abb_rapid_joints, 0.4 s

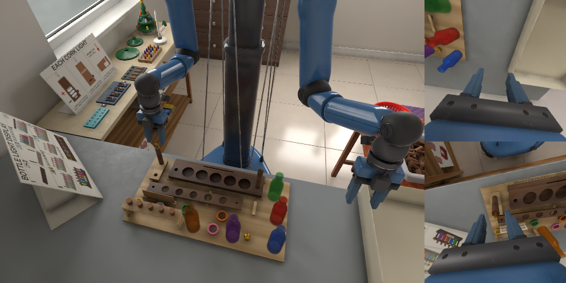R joints 4 -15 123 1 -100 -4, 366 -234 158, 14 0 -99, 0 100 0, 42. L joints 30 17 102 6 -108 -27, 506 432 242, 20 0 -98, 0 100 0, 50. Torso joints 774. Base. Camera 936 157 855, -65 -20 -74, -26 96 -3
T_ROB_R: MoveAbsJ [4.3,-15.2,122.8,0.7,-99.5,-4.2], vmax, fine, tool0;
T_ROB_R: g_MoveTo 42.0;
T_ROB_L: MoveAbsJ [29.5,16.9,101.6,5.9,-108.0,-27.1], vmax, fine, tool0;
T_ROB_L: g_MoveTo 50.2;
Set_torso [774.2];
Set_base [0.0,0.0,0.0];

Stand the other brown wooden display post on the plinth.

T_ROB_R: MoveAbsJ [4.3,-14.8,112.8,0.7,-89.9,-4.2], vmax, fine, tool0;
Set_base [0.0,0.1,0.0];
